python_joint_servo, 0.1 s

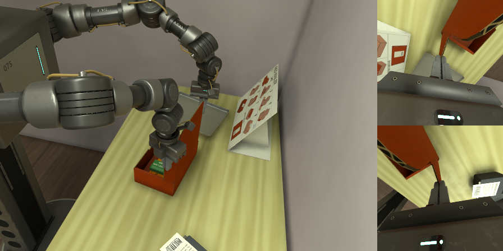R joints 106 4 -120 83 -60 20 -69, 571 -62 211, 1 5 -100, 86 -51 -1, 2. L joints 104 17 -129 62 -63 30 -131, 657 263 211, -1 -4 -100, -100 -4 1, 2. Torso joints 782. Base. Camera 661 -691 917, -4 77 -64, 99 12 8
right.servo_j([1.858, 0.075, -2.096, 1.444, -1.051, 0.341, -1.207])
right.gripper.move(0.002)
left.servo_j([1.820, 0.301, -2.248, 1.077, -1.106, 0.525, -2.280])
left.gripper.move(0.002)
torso.move(0.782)
base.move(0.000, 0.000, 0.000)

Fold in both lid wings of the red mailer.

right.servo_j([1.846, 0.107, -2.062, 1.475, -1.090, 0.301, -1.024])
right.gripper.move(0.000)
left.servo_j([1.809, 0.343, -2.132, 1.196, -1.159, 0.408, -1.966])
left.gripper.move(0.000)
